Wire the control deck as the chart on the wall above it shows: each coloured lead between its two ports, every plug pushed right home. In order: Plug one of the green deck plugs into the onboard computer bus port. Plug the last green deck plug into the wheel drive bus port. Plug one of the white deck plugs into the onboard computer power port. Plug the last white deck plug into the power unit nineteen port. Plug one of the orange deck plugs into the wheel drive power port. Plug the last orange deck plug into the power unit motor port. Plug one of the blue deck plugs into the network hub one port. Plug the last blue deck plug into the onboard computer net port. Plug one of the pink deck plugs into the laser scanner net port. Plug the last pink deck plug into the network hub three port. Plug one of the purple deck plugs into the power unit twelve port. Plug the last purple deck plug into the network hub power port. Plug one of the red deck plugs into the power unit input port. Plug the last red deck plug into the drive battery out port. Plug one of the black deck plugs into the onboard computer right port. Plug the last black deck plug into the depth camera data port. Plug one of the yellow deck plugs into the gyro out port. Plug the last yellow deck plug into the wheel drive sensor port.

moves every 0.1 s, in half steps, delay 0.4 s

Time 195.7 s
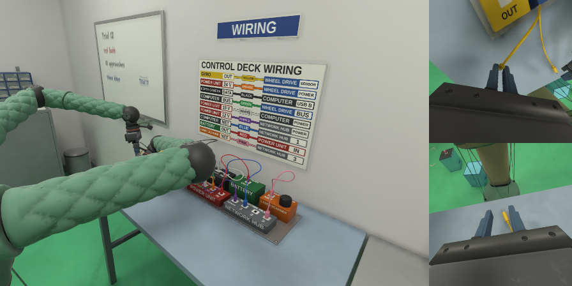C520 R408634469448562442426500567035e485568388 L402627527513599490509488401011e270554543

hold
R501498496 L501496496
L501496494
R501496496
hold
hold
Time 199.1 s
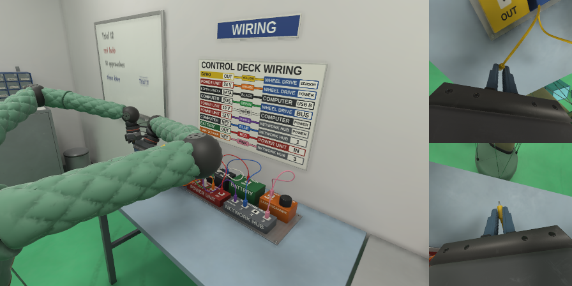C520 R420619478465589473409474532010e488559379 L403627527514599491511489401011e270553543

R609506579582482470500e527558443 L585488514530440467500
R592526568567486471500e518562461 L587492516529442463500
R564546550548490475500e510564481 L577500514523452464500
R535568529529494483500e505566495 L559514510518464470500
R515568513516498490500 L536520507512478481500
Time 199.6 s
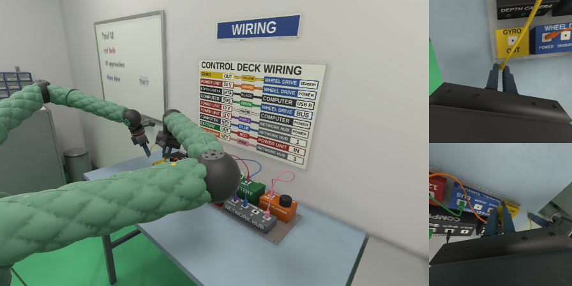C520 R448613499479590538402480492010e498563359 L418625530528593523553505415011e279548543

R505554503 L516520501506490490500
R500528498 L503512497
hold
hold
hold
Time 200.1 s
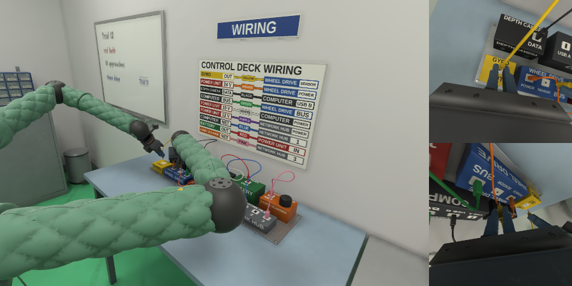C520 R460627509489576564402500482010e501576352 L433628533537580548579501438011e296548544

hold
hold
hold
L498496498
hold
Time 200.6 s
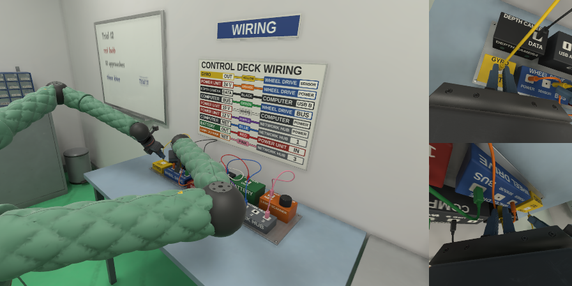C520 R460630508489576564402500482010e501579352 L434630533538579548579500438011e298549544

hold
L500496498
hold
hold
R498500498 L500502498
R498504500 L500506498
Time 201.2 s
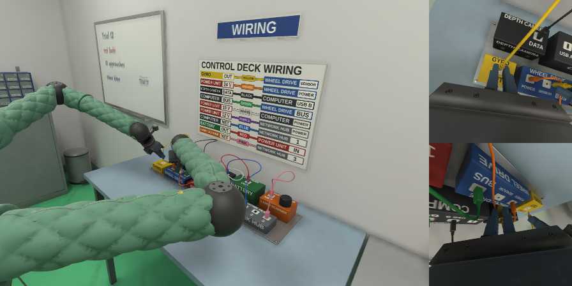C520 R460630508489576564402500482010e501579352 L433630533538579548579500438011e297549544

R498508500 L500508498
R500508498 L500508498
R499510496 L500510498
R499512496 L500512498
R497516497 L500514498
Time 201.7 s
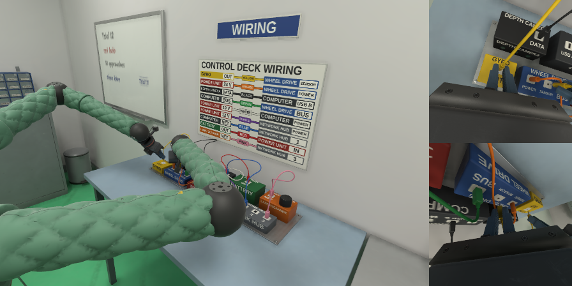C520 R460631509489576563402500482010e501579352 L433631534538579548579500438011e297550544

R498516498 L500516498500498500500
R500520498500500500500 L500518498
R500520498 L500518498
L500516498
hold
